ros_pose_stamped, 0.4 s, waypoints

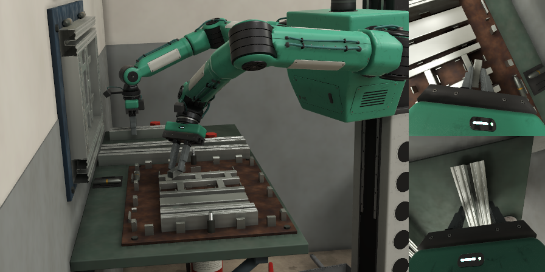R 507 -673 22, 0 0 -100, -31 -95 0, 56. L 574 -36 66, 42 32 -85, 62 -78 1, 18. Base. Camera 1105 1434 563, -37 -89 -26, -92 40 -4
right_pose: {position: {x: 0.5072, y: -0.6730, z: 0.0222}, orientation: {x: -0.988, y: 0.156, z: 0.001, w: 0.001}}
right_gripper: {position: 0.0555}
left_pose: {position: {x: 0.5743, y: -0.0361, z: 0.0661}, orientation: {x: -0.907, y: -0.316, z: -0.263, w: 0.088}}
left_gripper: {position: 0.0177}
base: {forward: 0.0000, left: 0.0000, turn_left: 0.000}

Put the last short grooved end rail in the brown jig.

right_pose: {position: {x: 0.5072, y: -0.6727, z: 0.0224}, orientation: {x: -0.988, y: 0.156, z: 0.001, w: 0.001}}
right_gripper: {position: 0.0455}
left_pose: {position: {x: 0.4630, y: -0.0903, z: 0.0641}, orientation: {x: -0.815, y: -0.508, z: -0.236, w: 0.148}}
left_gripper: {position: 0.0097}
base: {forward: 0.0002, left: 0.0000, turn_left: 0.000}
